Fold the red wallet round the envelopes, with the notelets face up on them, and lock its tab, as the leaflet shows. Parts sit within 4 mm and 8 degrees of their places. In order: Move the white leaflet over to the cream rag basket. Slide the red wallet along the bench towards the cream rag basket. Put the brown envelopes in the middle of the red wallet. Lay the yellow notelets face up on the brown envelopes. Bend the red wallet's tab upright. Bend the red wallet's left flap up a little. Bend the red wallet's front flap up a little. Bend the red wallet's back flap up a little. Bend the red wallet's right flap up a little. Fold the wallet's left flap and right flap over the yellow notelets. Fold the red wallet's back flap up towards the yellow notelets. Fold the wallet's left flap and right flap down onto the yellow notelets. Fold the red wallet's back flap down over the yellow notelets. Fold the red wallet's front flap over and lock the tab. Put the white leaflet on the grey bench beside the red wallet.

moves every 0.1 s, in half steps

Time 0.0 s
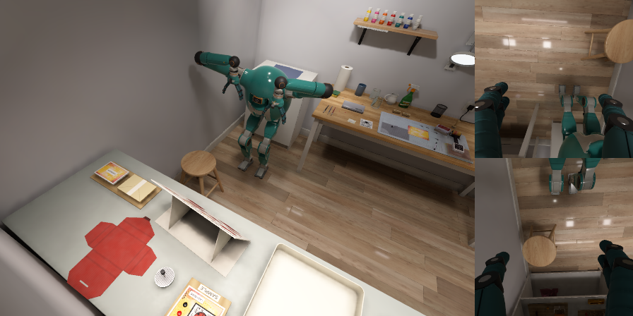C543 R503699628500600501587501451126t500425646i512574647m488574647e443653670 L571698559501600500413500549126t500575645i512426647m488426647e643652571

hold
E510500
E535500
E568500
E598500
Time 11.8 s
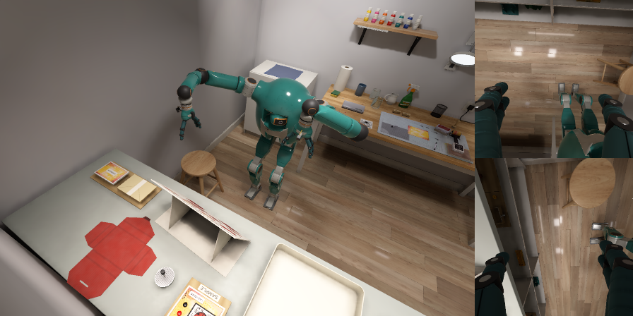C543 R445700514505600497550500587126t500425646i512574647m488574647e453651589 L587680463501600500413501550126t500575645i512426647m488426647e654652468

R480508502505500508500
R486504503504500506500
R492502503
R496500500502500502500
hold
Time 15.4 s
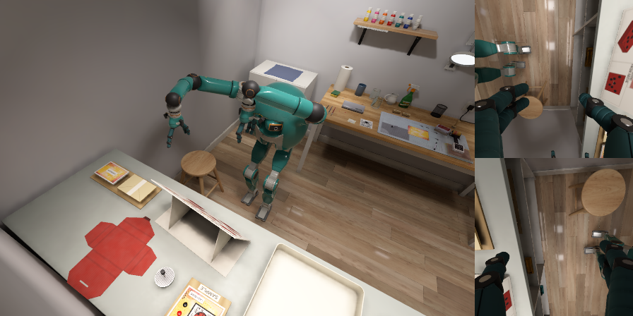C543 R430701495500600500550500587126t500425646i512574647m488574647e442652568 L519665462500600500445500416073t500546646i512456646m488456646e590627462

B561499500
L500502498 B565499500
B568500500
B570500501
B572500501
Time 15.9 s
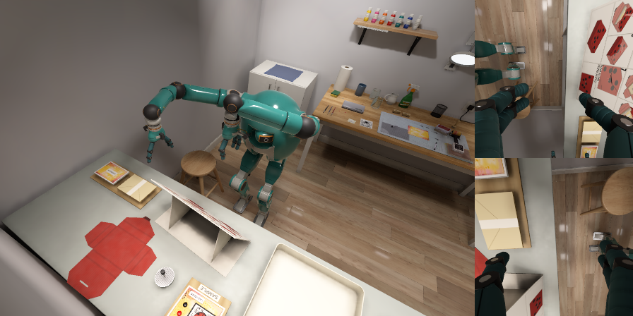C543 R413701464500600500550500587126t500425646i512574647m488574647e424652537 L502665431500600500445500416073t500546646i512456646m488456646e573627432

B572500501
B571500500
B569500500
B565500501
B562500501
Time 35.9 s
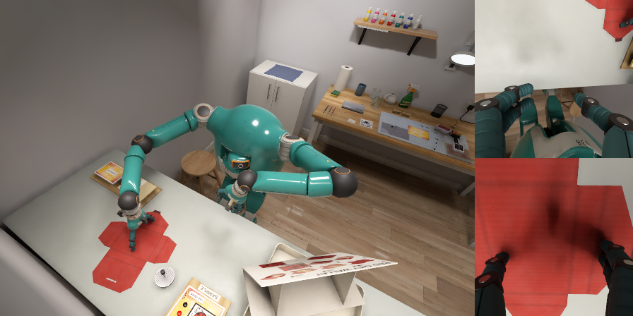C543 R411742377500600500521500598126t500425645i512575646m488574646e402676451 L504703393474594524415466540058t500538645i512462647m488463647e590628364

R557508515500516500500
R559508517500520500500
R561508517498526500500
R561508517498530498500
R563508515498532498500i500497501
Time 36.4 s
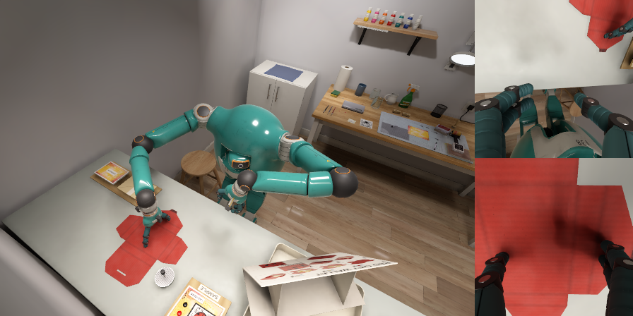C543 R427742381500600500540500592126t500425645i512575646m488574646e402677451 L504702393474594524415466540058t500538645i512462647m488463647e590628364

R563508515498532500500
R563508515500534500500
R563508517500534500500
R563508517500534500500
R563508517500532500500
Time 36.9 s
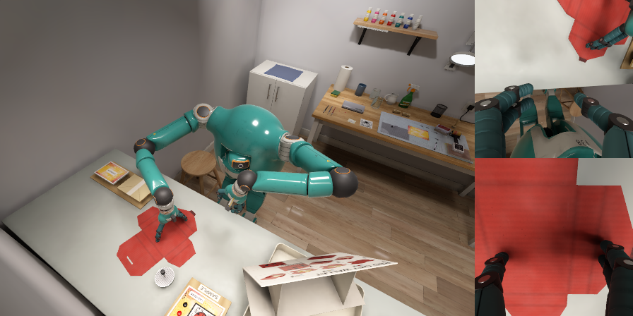C543 R443742385500600500565499576126t500424645i512574646m488574647e404680449 L504702393474594524415466540058t500538645i512462647m488463647e590628364

R561508515498530500500i500497501
R559508515498528500500t500502501
R557508515500522500500
R553508512500518500500
R545508510500512502500t500503501
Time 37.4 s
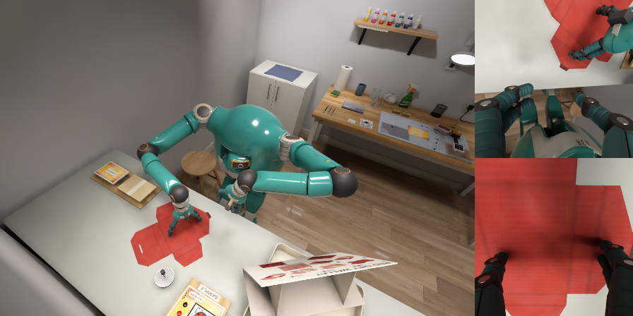C543 R458742389501600500580500560126t500424645i512574646m488573647e408683445 L504702393474594524415466540058t500538645i512462647m488463647e590628364

R537506509500508502500
R526494506m500501500
R514478505500502500500i500498502
R493458509i500499501
R472444520500496500500t500499500i500501500
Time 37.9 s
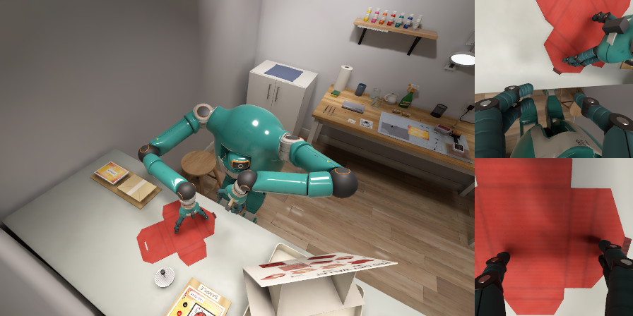C543 R463737390500600500582500557126t500426646i512572648m488574647e410682443 L505702393474594524415466540058t500538645i512462647m488463647e590628364

R445442534500492500500i500502499
R422446546500488500500i500502499
R409450555500486500500
R407452559500484500500
R405458558500484502500
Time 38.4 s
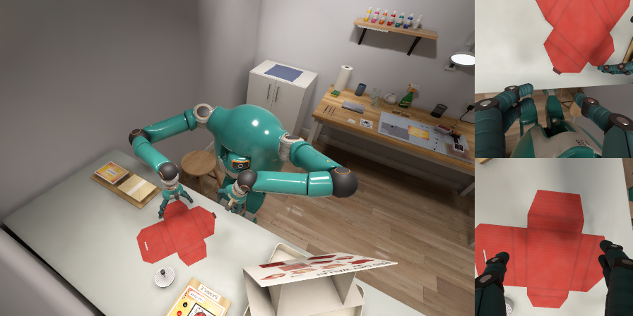C543 R443723403501600499575500566126t500425646i512574647m488574647e396672460 L504702393474593524415466540058t500538645i512462647m488463647e590628364

R403466558500484502500
R401478560500484500500e468458600
R399488562502484500500
R396492564502484502500
R397492562500484502500
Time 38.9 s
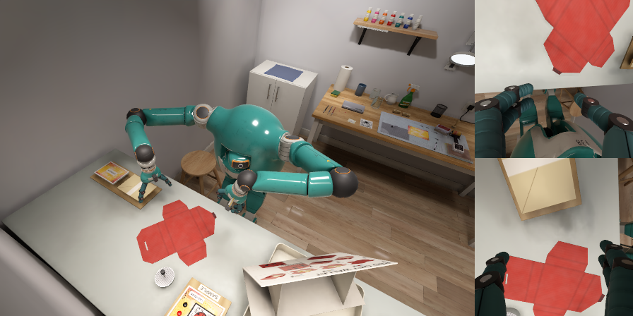C543 R416717419500600500565500576126t500425646i512574647m488574647e387662488 L504702393474593524415466540058t500538645i512462647m488463647e590628364

R395492562500484500500
R397494562500484500500
R399494562500484502500
R403492560500484502500
R424494546500486502500
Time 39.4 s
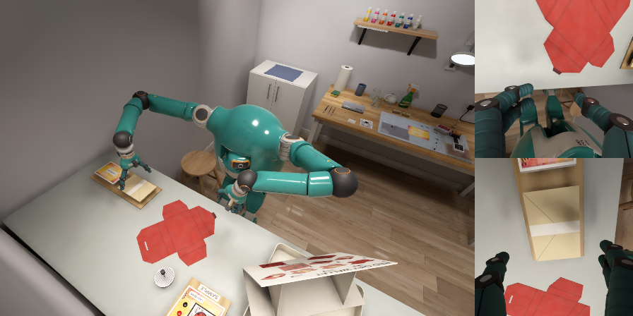C543 R391715434500600500554500584126t500425646i512574647m488574647e389651510 L504702393474593524415466540058t500538645i512462647m488463647e590628364

R449496530
R475500514500496500500
R492500505502498500500
hold
hold
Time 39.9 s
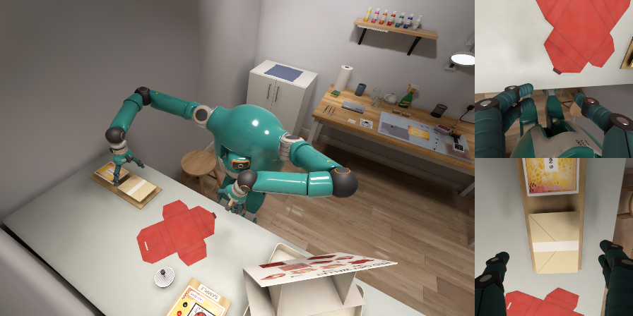C543 R382714440500600500549500587126t500425646i512574647m488574647e390648514 L504702393474594524415466540058t500538645i512462647m488463647e590628364

hold
hold
hold
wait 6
R504512498t500501500i500499500m500499500
R510526497t500504501i500497501m500497501
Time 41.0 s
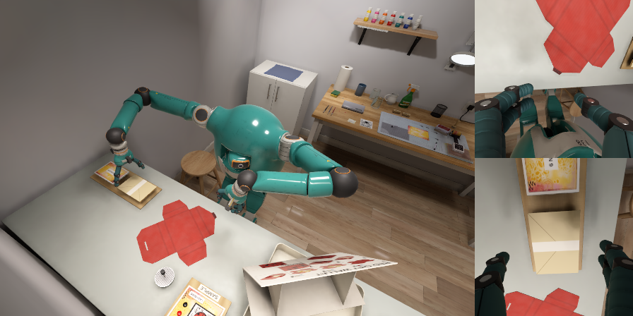C543 R383716439500600500549500587126t500425646i512573647m488574647e390649513 L504702393474594524415466540058t500538645i512462647m488463647e590628364

R517544493t500502500i500498500m500498500
R521556492t500503501i500498501m500498501
R521560492t500505502i500496502m500495502
R515556493t500499499i500500499m500500499e495520488
R508546497i500501499 Le500500500
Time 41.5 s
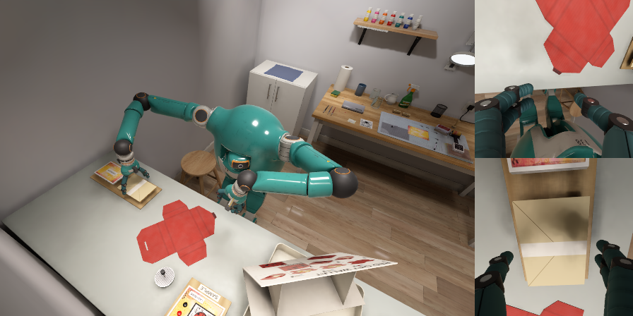C543 R387731438500600500549499587123t500429647i512570648m488570648e389655510 L504703393474594524415466540058t500538645i512462647m488463647e590628364

R502538498
R498524500
R500522502m500501500
R500508500
hold
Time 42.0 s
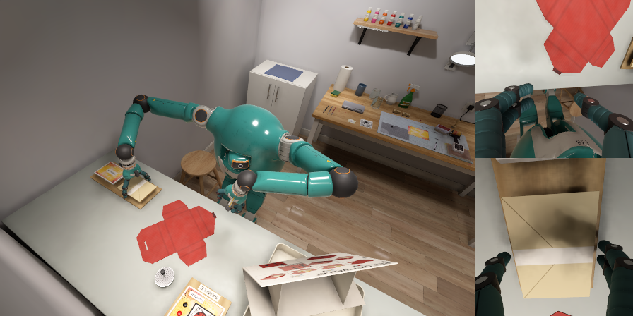C543 R387736438500600500549500587126t500427645i512572647m488572647e388657509 L504702393474594524415466540058t500538645i512462647m488463647e590628364

R500500500
Rt500505500i500496500m500496500
Rt500513500i500489500m500488500
Ri500489500
Rt500507500i500497500m500496500
Rt500500502m500501501
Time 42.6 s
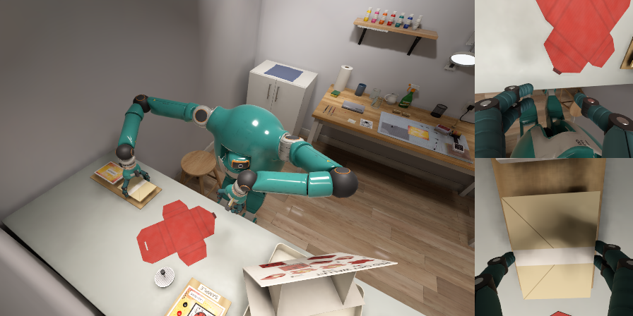C543 R387736438500600500549500587112t500436645i512565647m488565646e388657509 L504702393474594524415466540058t500538645i512462647m488463647e590628364

Rt500503503i500498502m500498502
Rt500505502i500495502m500494502
Rm500495502
Rt500507501i500493501m500494501
Rt500507501
hold
Rt500508501
R500490500m500494501
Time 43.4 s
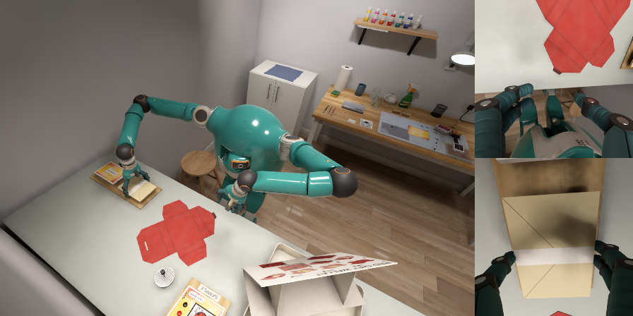C543 R387736438500600500549500587110t500436647i512563648m488563648e388657509 L504702393474594524415466540058t500538645i512462647m488463647e590628364

R502480498
R509468493
R521462486500504500500
R545466468500512500500
R568478449500516498500
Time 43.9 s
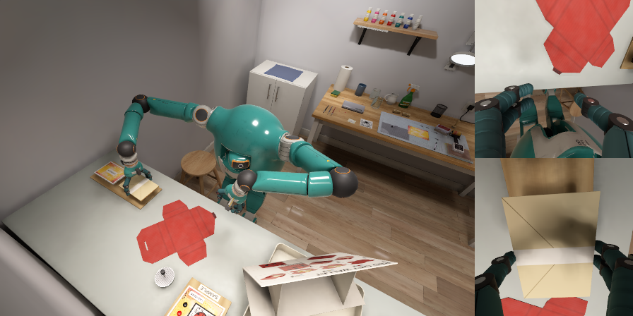C543 R394727433500600500554500584110t500436646i512563648m488563648e388656507 L504702393474594524415466540058t500538645i512462647m488463647e590628364

R590490433500520498500
R598496426500524500500
R605498422500526500500
R605498422500524498500
R605498424500524498500e521532387
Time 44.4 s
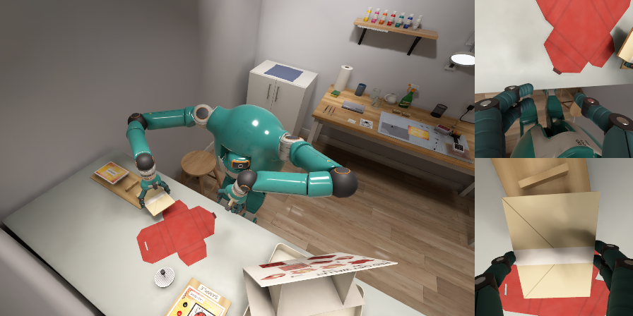C543 R421726413500600500570500571110t500436646i512563648m488563648e388668483 L504702393474594524415466540058t500538645i512462647m488463647e590628364

R603498424500526498500
R603498422500526498500
R603500424500524498500
R592506433500520500500
R579516442500516500500
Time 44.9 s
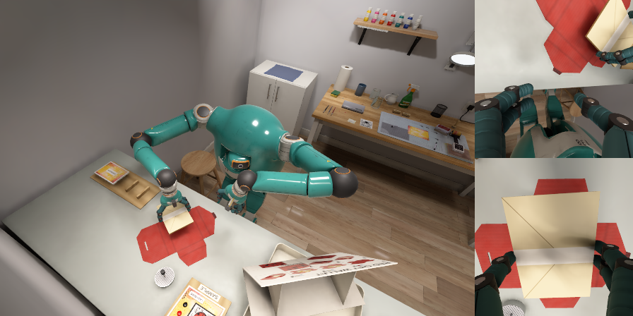C543 R446727393500600500584500555110t500436646i512563648m488563648e399675454 L504702393474594524415466540058t500538645i512462647m488463647e590628364

R560530455500510500500
R543536467
R528532480
R515522489
R506510497
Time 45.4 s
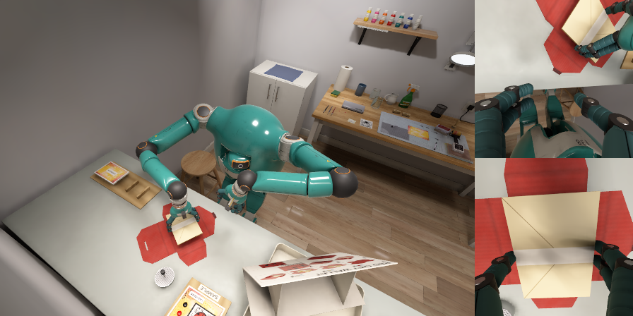C543 R455734387500600500585500552110t500436646i512563648m488563648e408680444 L504702393474594524415466540058t500538645i512462647m488463647e590628364

hold
R500500500
hold
R500502500
R496508498
R492516495
R492522495
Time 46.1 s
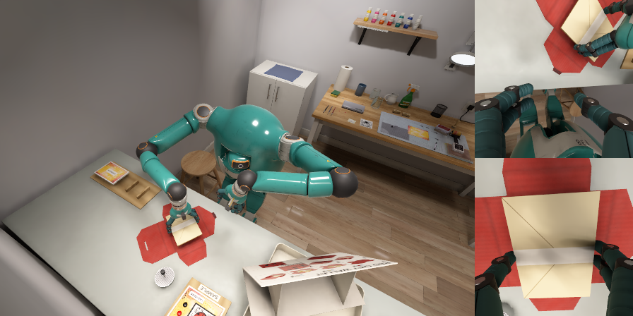C543 R455736386500600500585500552110t500436646i512563648m488563648e408681444 L504702393474594524415466540058t500538645i512462647m488463647e590628364

R492524497
R496520498
R498514500t500506501i500495501m500495501
R500508500t500502500i500498500m500498500
Rt500499500i500501500m500501500
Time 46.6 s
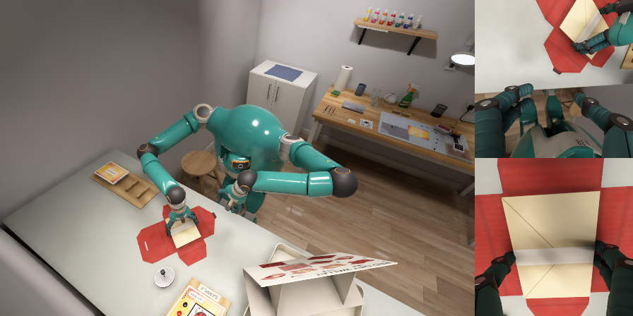C543 R454741386500600500585500552111t500436646i512563647m488564647e408683445 L504702393474594524415466540058t500538645i512462647m488463647e590628364

Rt500498500i500502500m500502500
Rt500497500i500504500m500504500
Rt500497500
Rt500496500
Ri500501500m500501500
Ri500501500m500501500
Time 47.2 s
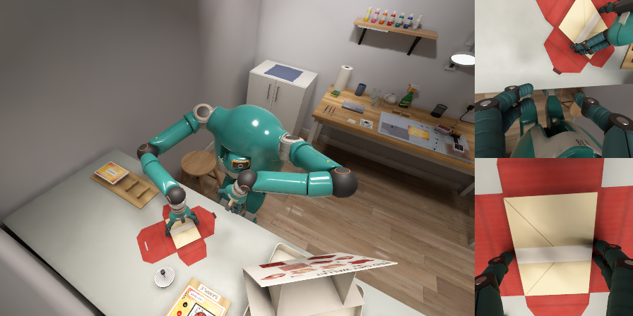C543 R454741386500600500585500552122t500430646i512569647m488569647e408683445 L504702393474594524415466540058t500538645i512462647m488463647e590628364

hold
R500498500
R500490500i500501500
R498480502
R494466505
R483456511t500498500i500501500m500502500
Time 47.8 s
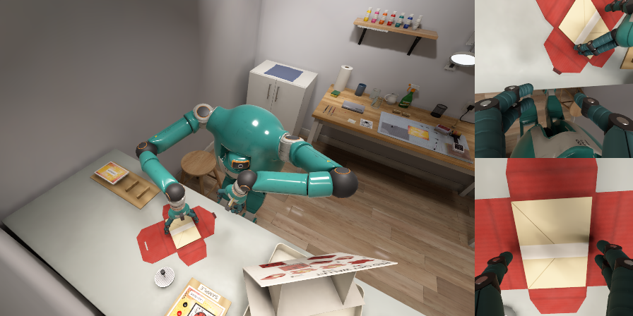C543 R453735386500600500585500552123t500430646i512570647m488569647e407681445 L504702393474594524415466540058t500538645i512462647m488463647e590628364

R464454525
R445460540
R428466550 L500500500
R419470556500500500500
R415472557
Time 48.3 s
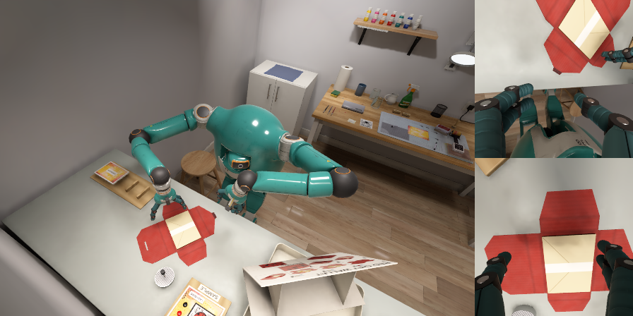C543 R436726398500600499585500552126t500428646i512571647m488571647e397674459 L504702393474593524415466540058t500538645i512462647m488463647e590628364

R415474557500498500500
R415478557500494500500
R415482557500490500500
R413488559502488502500
R413490561502486502500
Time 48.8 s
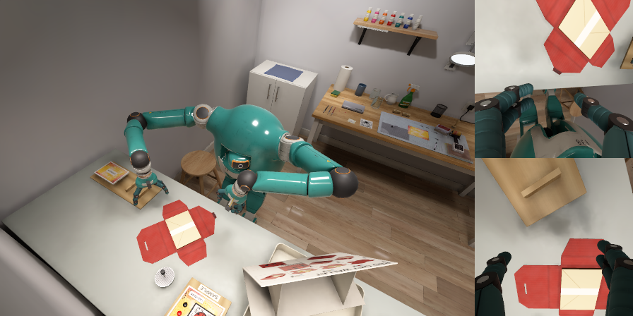C543 R413721414500600500581500558126t500428646i512571647m488571647e388666482 L505702393474593524415466540058t500538645i512462647m488463647e590628364

R413492559500486500500
R413492559500484500500e495458580
R413492559500484502500
R413490559500486502500
R413488559500486502500
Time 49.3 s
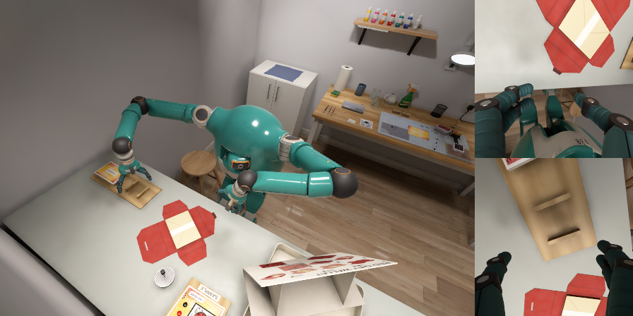C543 R389718430500600500572500569126t500428646i512571647m488571647e387656503 L505702393474594524415466540058t500538645i512462647m488463647e590628364

R413492559500484500500
R413492559500484500500
R413492559500484502500
R413490559500484502500
R413490561502484502500
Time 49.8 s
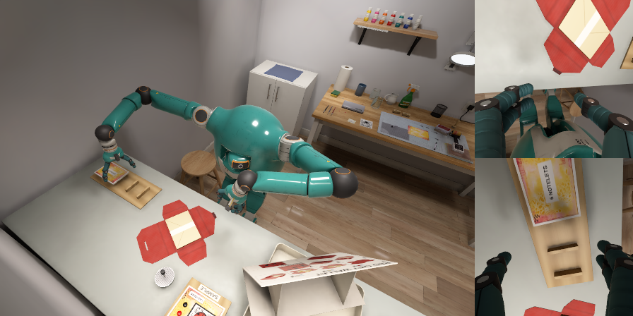C543 R366716446500600499562500579126t500428646i512571647m488571647e391648515 L505702393474594524415466540058t500538645i512462647m488463647e590628364

R413492561502486502500
R413492559500486502500
R417492557500486500500
R425492552500486500500
R447496540502488502500
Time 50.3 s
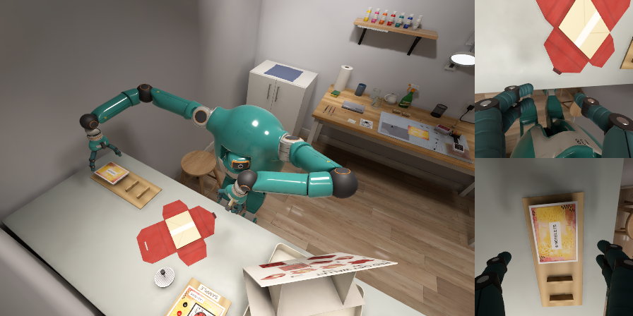C543 R345714461501600499551500586126t500428646i512571647m488571647e392646518 L504702393474594524415466540058t500538645i512462647m488463647e590628364

R464498525
R483498511500498502500
hold
R500500500
hold
Lt500501500m500499500
Lt500506502i500495501m500494501
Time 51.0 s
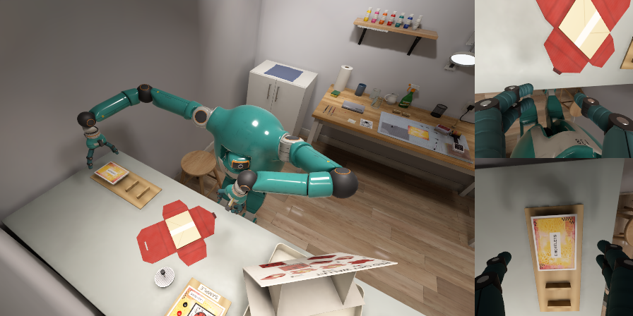C543 R341714463500600500550500587126t500428646i512571647m488571647e392647518 L505702393474594524415466540059t500538645i512462647m488463647e590628364

Lt500516504i500484503m500484503
Lt500526502i500471501m500471501
Lt500528499i500470499m500471499
Lt500522497i500481498m500481498
Li500488498m500488498
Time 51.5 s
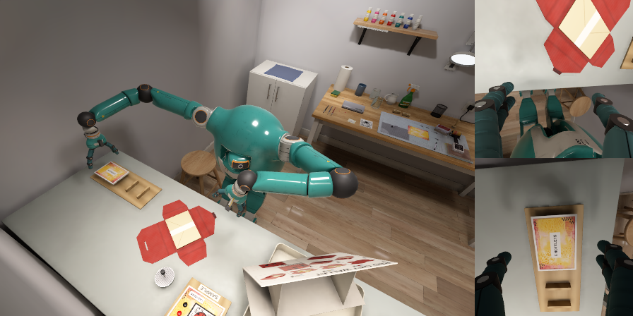C543 R341714463500600500550500587126t500428646i512571647m488571647e392647518 L505702393474594524415466540121t500569647i512431648m488432648e590628364

Lt500506498i500495499
hold
R500502500t500504500i500497500m500497500
R504510498t500502500i500499500m500499500
R508524497t500506501i500496501m500496501
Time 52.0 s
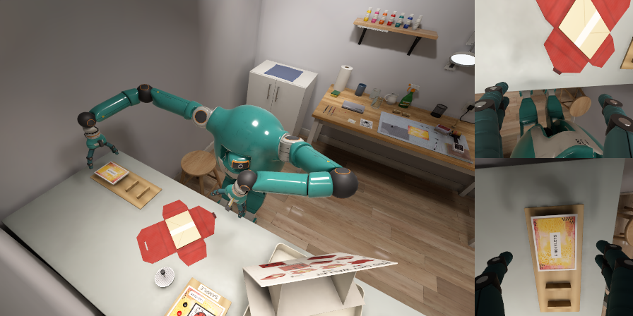C543 R342714463500600500550501587122t500430646i512569647m488569647e392647518 L505702393474594524415466540126t500575645i512426647m488426647e590628364

R515544493t500499500i500501500m500501500
R519560492t500503501i500498501m500498501
R519564492t500499499i500500499m500499499
R515558493500498500500t500501500i500499500m500499500
R508548497t500505501i500497501m500497501
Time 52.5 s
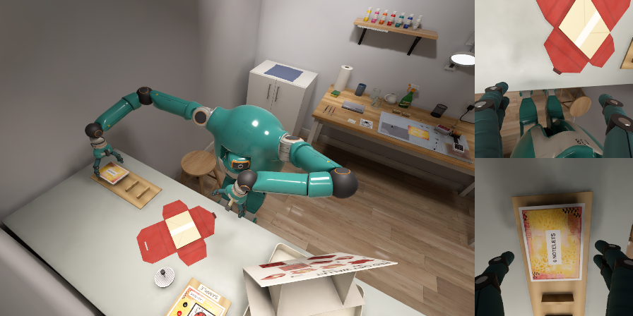C543 R346729461500600500549500587119t500432646i512567647m488567647e391651518 L505702393474594524415466540126t500575645i512426647m488426647e590628364

R502538498t500500499i500501500m500501500
R500528500t500503500i500498500m500498500
R500518500t500498499i500502499m500502499
R500508500t500503501i500498500m500498500
Rt500497499i500501499m500501499
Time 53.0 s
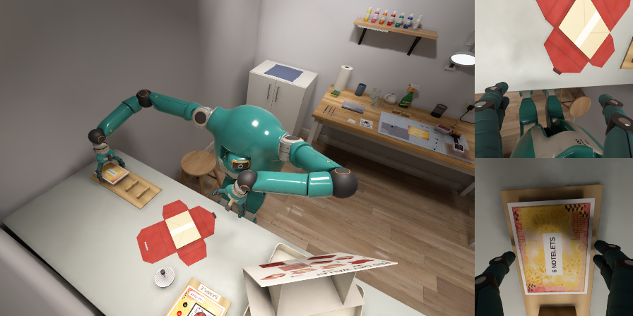C543 R346735461500600500549500587116t500434646i512567647m488567647e390654517 L504702393474594524415466540126t500575645i512426647m488426647e590628364

hold
R500500500t500506499i500494499m500494499
Rt500512500i500489500m500489500
Rt500512500i500488500m500489500
Rt500499500i500500501m500501500
Rt500501501i500499501m500500501
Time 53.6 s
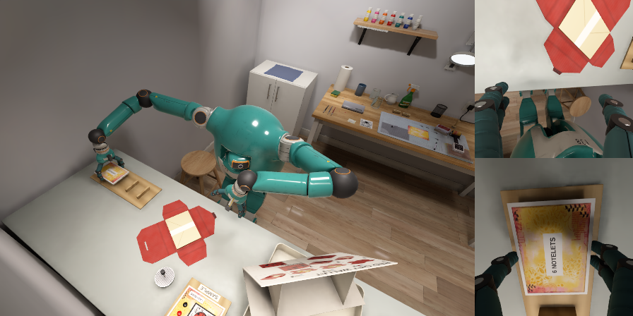C543 R346735461500600500549500587103t500440645i512559647m488559647e390654517 L504702393474594524415466540126t500575645i512426647m488426647e590628364

Rt500506502i500497501m500497501
Rt500509501i500493501m500493501
Ri500493501m500493501
Rt500508500i500492500
Rm500493501
hold
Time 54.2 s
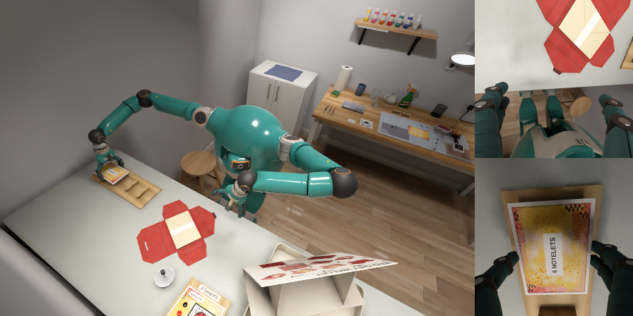C543 R346735461500600500549500587101t500441646i512558647m488559647e390654517 L504702393474594524415466540126t500575645i512426647m488426647e590628364

R500496500i500493501
R500488500
R504476498
R511464493500502500500
R528460480500504500500
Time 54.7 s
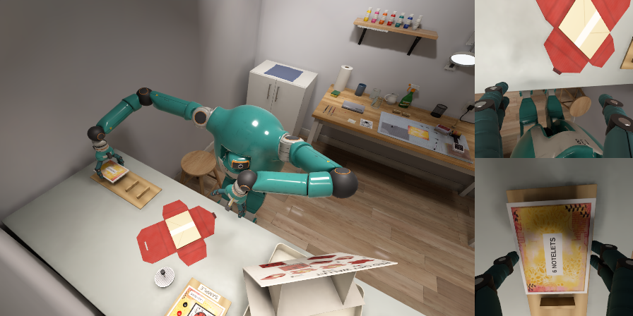C543 R348730460500600500550501587101t500440646i512558647m488558647e391651518 L504702393474594524415466540126t500575645i512426647m488426647e590628364

R549468464500508498500
R573482448500510498500
R589490437500512498500e495498484
R598496430500514500500
R600496428500516500500
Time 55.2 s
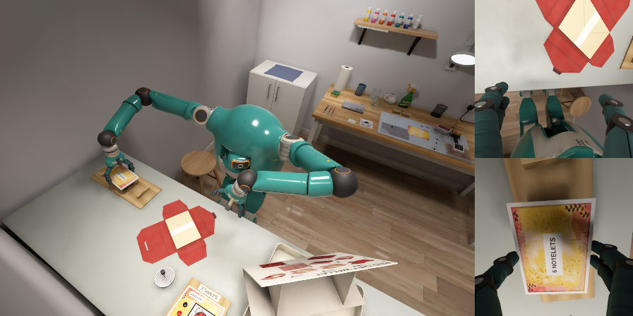C543 R370726445500600500559500581101t500440646i512558647m488558647e390650515 L505702393474594524415466540126t500575645i512426647m488426647e590628364

R602500430500516498500
R602496430500514498500
R602496430500514498500
R600496430500516498500
R600496428500516498500
